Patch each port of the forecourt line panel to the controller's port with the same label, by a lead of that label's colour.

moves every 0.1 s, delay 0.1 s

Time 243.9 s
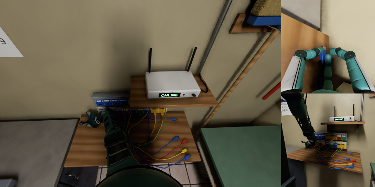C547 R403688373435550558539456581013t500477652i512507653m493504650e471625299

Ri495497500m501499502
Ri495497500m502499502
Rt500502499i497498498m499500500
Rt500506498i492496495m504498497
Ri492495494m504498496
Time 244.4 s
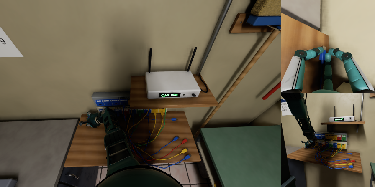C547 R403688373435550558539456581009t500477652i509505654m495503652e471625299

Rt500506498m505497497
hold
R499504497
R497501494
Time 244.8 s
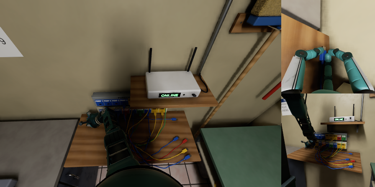C547 R403688373435549558539456581007t500478652i508504652m496503651e471625299

R495497491
R494494490
R494492490t500502499i491495495m506497496
R496495493t500503499i490494494m507496496
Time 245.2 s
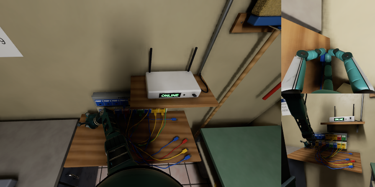C547 R402687369436550558539456581004t500483650i508504652m495503651e472629294

R499498497t500500502i496498500m501500501
hold
Rt500500502
Rt500503501m502499500
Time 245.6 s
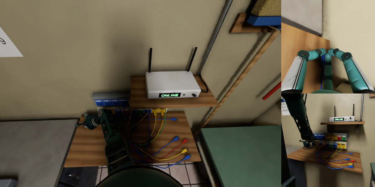C547 R401685368436550558539456581005t500483652i508505654m495503653e472631291

Rt500504500
R500501500t500504500i500500498m498501499
R501501500t500497500i507504498m491505499
R504501499500499499500t500490500i512507498m486508499
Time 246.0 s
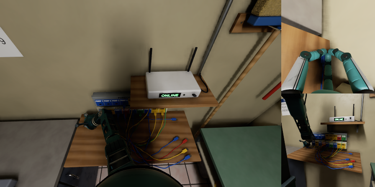C547 R401685368436550558539456581003t500487652i508505654m494503653e472631291

R512501497501497497500t500486500i515509499m484509500
R521500495502495495500i511506500
R521500495502495496500
R514500497501496498500
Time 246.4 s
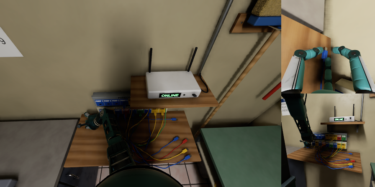C547 R406685366435552556534454582033t500474652i521512652m479512652e475633289

R506501499500498499500
hold
hold
hold
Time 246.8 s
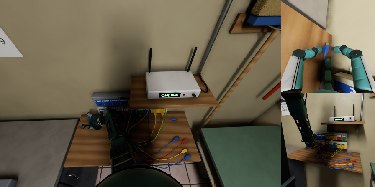C547 R409685365434553554530453583038t500473652i523514652m476514652e477634289

hold
R498501501500501500500t500498500i501501500m499501500
R495501501t500497500i503502500m497501500
R487500503500504501500
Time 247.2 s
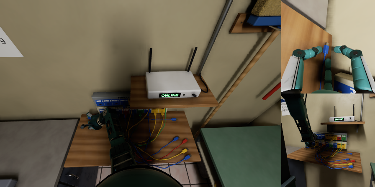C547 R409685365435553554530453583038t500472652i524514652m476514652e476634289

R479499505500506502500
R476500509501508503500
R479502511501508503500
R488506511500506502500
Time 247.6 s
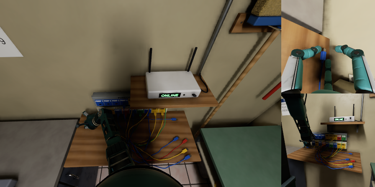C547 R402684368438551559537453580044t500470652i526515652m474515652e473632290

R497509510500503501500
R502510507
R504511505
R504508503
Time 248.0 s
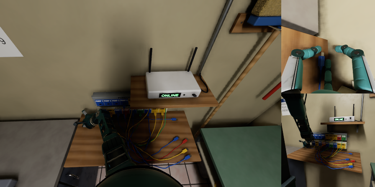C547 R399687371440550563543454578044t500470652i526515652m474515652e470628293

R502506502
R501503500
R500502498
R501502492
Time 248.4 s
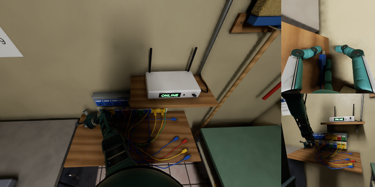C547 R400689372440550563543454578044t500470652i526515652m474515652e469627295

R501502487
R501502483
R501501482
R501501481t500498501
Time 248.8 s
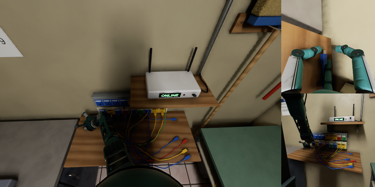C547 R401689368440550563543454578044t500471652i526515652m474515652e471632289

R501501482
R501502483
R502502485
R501502489t500499500
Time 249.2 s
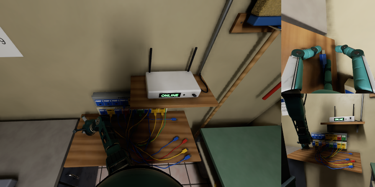C547 R401688360440550563543454578044t500470653i526515652m474515652e474638281

R500502493
R500500497
R500498500t500502500i498499500m502499500
R501492502500499499500t500505500i496498500m504498500
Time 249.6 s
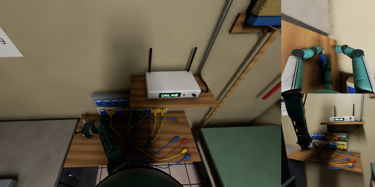C547 R402688357440550563543454578044t500470652i526515652m474515652e475640278

R504488502499497498500m504498500
R511489502497492497500t500505500i496498500m504498500
R518493501495487495500t500501500i498499500
R523496501494484493500t500505498i494496497m507496497
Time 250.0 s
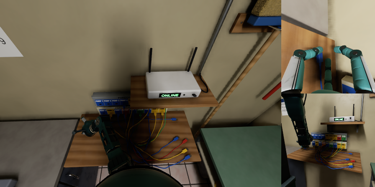C547 R404685357438553559537454581035t500475652i523513652m477513652e476639279

R524498500493483492500t500501500i499500500m501500500
R524498500493483493500t500504499i496498499m504498499
R522498500494484493500t500499501i501501502m498501502
R516499500495488495500t500501500i498499500m502499500
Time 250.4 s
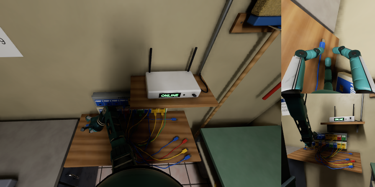C547 R413683356433563538513459590028t500478652i520511651m481511652e478634289

R508500500497493497500t500498501i501501501m498501501
R503501500
hold
hold
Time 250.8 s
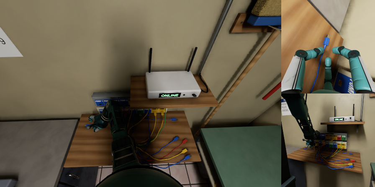C547 R417683356432568527500464593028t500478652i519511652m481511652e478630294

hold
R498502500500499500500t500497500i502501500m498501500
R494503500
R485505501501498499500t500498500i502501500
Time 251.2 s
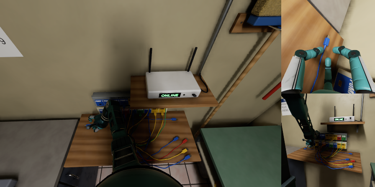C547 R417683356432568527500463593032t500476653i521512652m479512653e478630295

R478508501502497499500
R475510502503496499500
R478512502502497499500
R485512502
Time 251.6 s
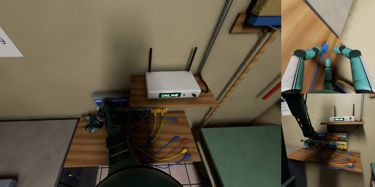C547 R408686356431568526495461592034t500474653i522513652m478513653e473626298

R493511501
R498508501
R500506501t500503500i498499500m503498500
R500504501t500505500i496498500m505497500
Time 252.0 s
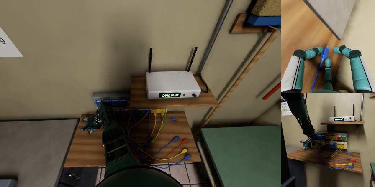C547 R405689356431568525495461592034t500475652i522513652m478513653e469621301

R500505501t500505500i496498500
Rt500505500i496497500m505497500
R500504501t500504501i496497500m505497500
Rt500499501i496497500m501500500
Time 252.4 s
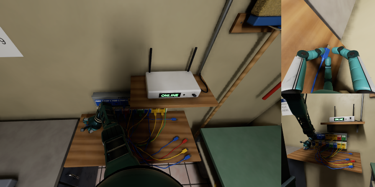C547 R406690357431568525495461592022t500482652i517510653m483510653e469620302

Rt500497500i495497500m500500499
Ri495497500
Ri495497500
Ri495497500
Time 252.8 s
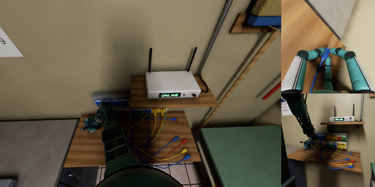C547 R405690357431568525495461592018t500482652i512507653m483510653e469620302

Ri495497500
Ri495497500
Rt500499501i498499499m502499500
Rt500503499i495497496m506496497
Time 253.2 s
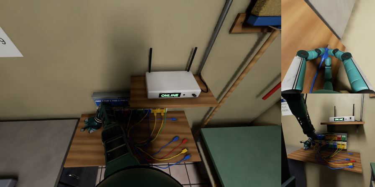C547 R405690357431568525495460592014t500482652i506504653m483510653e469620302

Rt500507497i491495493m511494494
Rt500508496i490494493m512493493
R500502500m510494495
R500501500i492495495
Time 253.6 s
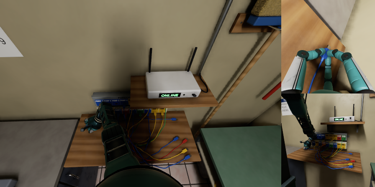C547 R405690357431568525495460592009t500483651i504502650m486508651e469620302

R500497500t500508497i493496496m509495496
R500492500
R499487501t500505498i500499500m505497498
R499486500i501500501m505496498
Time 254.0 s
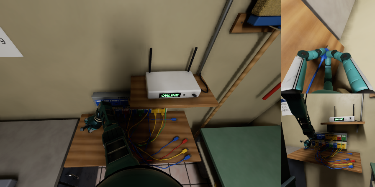C547 R406687356432568525495461592007t500483651i502501649m486508651e470622300

R500487500m505496497
R500490500i501499500m505495497
R500494501i500499500m505495497
R500499500500499500500t500506497i501499500m505495497
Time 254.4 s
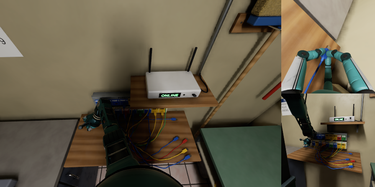C547 R406682357432568525495461592008t500483651i502501650m486508651e470624299

Ri501499500m505495497
Ri501499500m505495497
Ri501498500m505495497
R500500501500501500500t500509496i497496498m509492495
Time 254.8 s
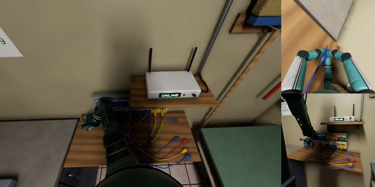C547 R406682356431568525494461592008t500483651i503502650m486508651e470624299

R500499500500502500500t500512494i493494495m513490492
R503498499500505501500i493494495m513490492
R506496497501509502500t500513494i494494496m513489492
R509494496501514503500t500513493i494494496m513489492
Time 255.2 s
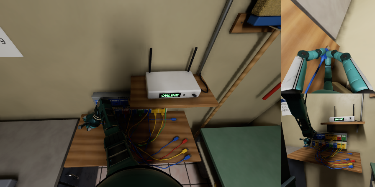C547 R406681356432568528499461592006t500483651i501501649m486508651e471626297

R511493496501517503500i495494496m513489492
R512493498501518503500i495494496m513489492
R513493501502518503500t500513493i495494496m513489492
R512493503502518504500i496494496m512488492
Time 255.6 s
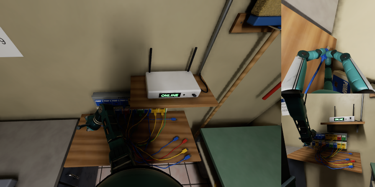C547 R411677356438565545522459589006t500484651i501501649m486508651e476636286

R512493504502518504500i496494497m512488492
R512492503502518503500i496494497m512488492
R512492503502517503500t500514493i496494497m512488492
R512492503502517503500i496494497m512488492
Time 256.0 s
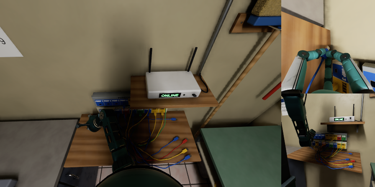C547 R416674357449561561545459579006t500484651i501501650m486508651e480641277

R511494502502517502500i497494497m512487492
R511496501502518502500i497494497m512487492
R511497500503518502500i497494497m512487492
R510499499503518502500i497494497m512487491
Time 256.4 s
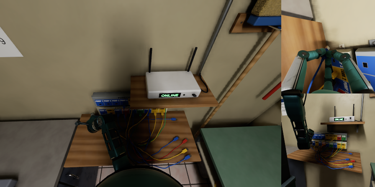C547 R422671358464558574565459564006t500484651i501501650m486508651e482644270

R510501497503518501500t500514492i498494497m512487491
R510503496503518501500i498494497m512487491
R510505496503518501500t500515492i498495498m512487492
R509506496503518501500i498495498m512487492
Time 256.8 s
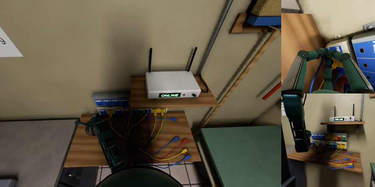C547 R426671358483554583579458544006t500484651i501501650m486508651e483647263

R509508495503518501500i498495498m512487492
R508510497504517501500i498495498m512487492
R507511502503516500500i498495498m512486491
R505510505502513500500i498495498m512486491
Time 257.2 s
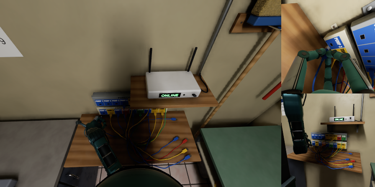C547 R430674356504550587588457521006t500484651i501501650m486508651e484648258

R503507506501508500500i498495498m512486491
R502505504501503500500i498495498m512486492
Ri498495498m512486491
Rt500516491i498495498m512486491
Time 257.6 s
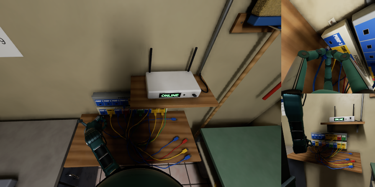C547 R432676358513548587589457511006t500484651i501501650m486508651e482647259

Ri498495498m512486491
Ri498495498m512486491
R499501502500501500500i498495498m512486491
R499501504i498495498m512485491
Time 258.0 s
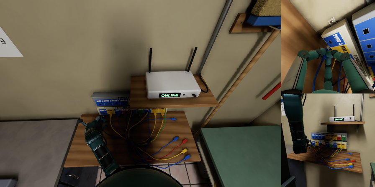C547 R432676358513548587589457511006t500484651i501501650m486508651e482647259

R499500508499502500500i498495498m512485491
R500500512499503499500i498495498m511485491
R500500514i499495498m511485491
R500501512499501500500i499495498m511485491
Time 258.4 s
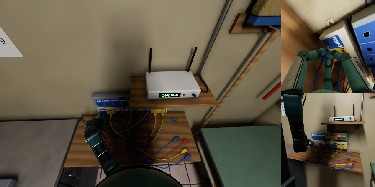C547 R432675362516549586589456508006t500484651i501501650m486508651e480646262

R499501509i499496498m511485491
R499501506i499496498m511485491
R500501504i499496499m511485491
Rt500517490i497494498m513483489
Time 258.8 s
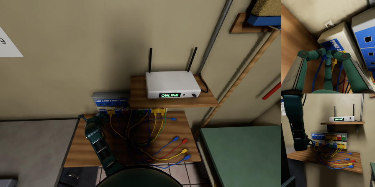C547 R432675365516549585590456508006t500484651i502501649m486508651e478645265

Rt500519489i495493496m516482487
Rt500521488i493492495m518481486
Ri493492495m518481486
R500502503t499519489i493492495m518481486
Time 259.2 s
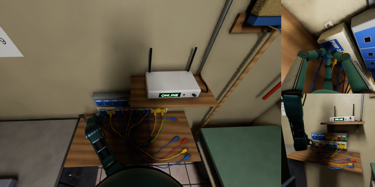C547 R432675365516549585590456508005t500485650i501501650m486508651e478645266

R500502505i494492495m518481486
R500502507i494492495m518481486
R500502508t499520488i494492495m517481486
R500503509i495493495m517481486
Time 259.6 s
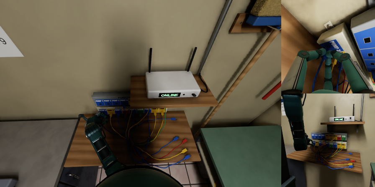C547 R432675366516549585590456508005t500485650i501501649m486508651e478645266

R500503510i495493495m517481486
R500502509t499519489i495493496m517481486
Ri495493496m517481486
Ri495493497m517480486
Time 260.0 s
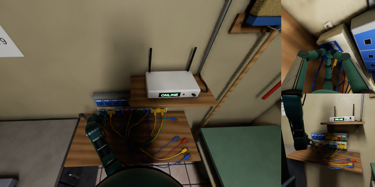C547 R431675368516550585590456509005t500485650i501501649m487508650e477645268

Rt499519489i496493497m517480486
R500503508t499519489i496493497m517480486
R500503506t500510495i498497498m510491494
R500503502t500499500i500500499m501500500
R501503499i501500500m499500500
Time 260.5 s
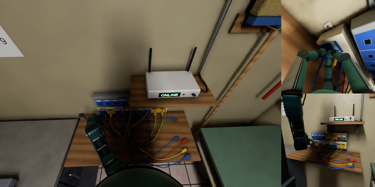C547 R431675367516550585590456509005t500484650i501501649m486508651e477645268

R501502498t500499500i502501500m499501500
R500504495504499500500t500499500i503501501m499501500
R500507489509497499500t500498500i503502501m498501500
R501510484513496498500i502501500
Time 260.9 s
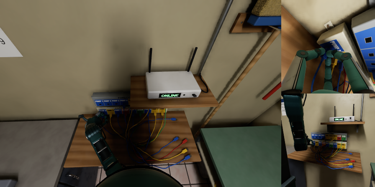C547 R432676365515547587590456508011t500482651i503502649m484509651e479645264

R501510482515495498500i501501499
R501509485515495499500m501500500
R501508489515495499500t500502500m502499500
R501507494515495499500t500501502i504503503m502499502
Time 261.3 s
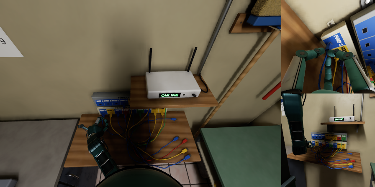C547 R432678359510527596588453504014t500480651i506504649m483510651e484648256

R501506497515495499500t500501502i505503503m502499501
R500504499512496499500t500503501m503498501
R500502500t500505500m504497500
Rt500505500m504497500
